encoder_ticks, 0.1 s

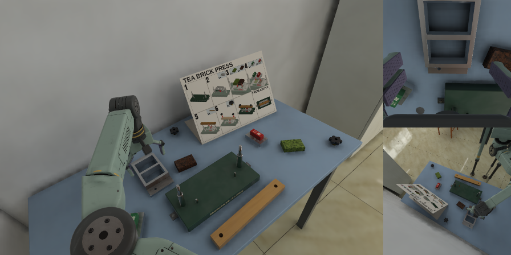R joints -33 103 91 72 77 93 147, 839 -41 95, -1 0 -100, -12 -99 0, 120. Torso joints 619. Base. Camera 326 114 665, 61 -45 -65, -67 -74 -12
1675,3216,3085,2865,2927,3107,3726,120,619,0,0,2048

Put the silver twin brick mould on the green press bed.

1686,3211,3089,2852,2935,3100,3729,120,619,0,0,2048
